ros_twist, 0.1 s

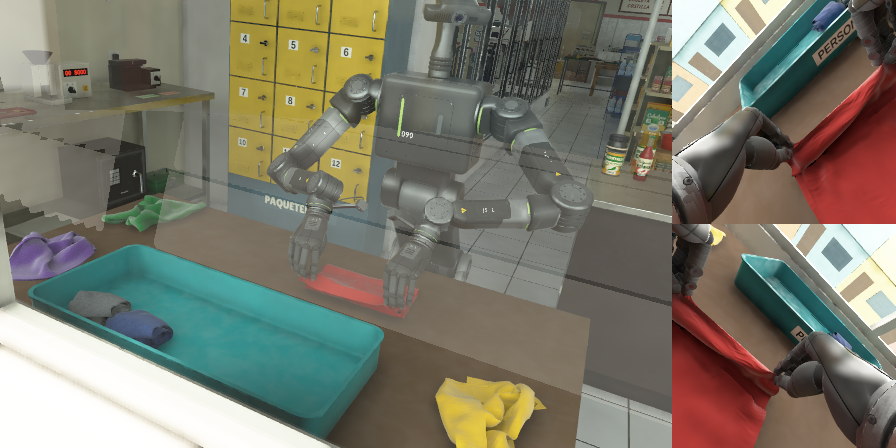R 524 -78 857, 15 4 -99, 96 23 15, 0, tips 15 38 125, 22 49 125, 2 49 125, -13 47 122, -28 48 109. L 514 126 853, 14 -3 -99, -97 17 -14, 0, tips 14 -42 125, 21 -53 127, 2 -51 125, -13 -47 121, -28 -49 110. Base. Camera 1541 459 1463, -84 -40 -38, -46 88 9

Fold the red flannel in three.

right_twist: {linear: {x: -0.057, y: 0.000, z: 0.017}, angular: {x: 0.02, y: -0.14, z: 0.04}}
right_gripper: {position: 0.000}
right_thumb: {thumb_x: 0.000, thumb_y: 0.000, thumb_z: 0.000}
right_index: {index_x: 0.000, index_y: 0.000, index_z: 0.000}
right_middle: {middle_x: 0.000, middle_y: 0.000, middle_z: 0.000}
right_ring: {ring_x: 0.000, ring_y: 0.000, ring_z: 0.000}
right_little: {little_x: 0.000, little_y: 0.000, little_z: 0.000}
left_twist: {linear: {x: -0.046, y: -0.002, z: 0.017}, angular: {x: -0.02, y: -0.12, z: 0.00}}
left_gripper: {position: 0.000}
left_thumb: {thumb_x: 0.000, thumb_y: 0.000, thumb_z: 0.000}
left_index: {index_x: 0.000, index_y: 0.000, index_z: 0.000}
left_middle: {middle_x: 0.000, middle_y: 0.000, middle_z: 0.000}
left_ring: {ring_x: 0.000, ring_y: 0.000, ring_z: 0.000}
left_little: {little_x: 0.000, little_y: 0.000, little_z: 0.000}
cmd_vel: {linear: {x: 0.000, y: 0.000}, angular: {z: 0.00}}
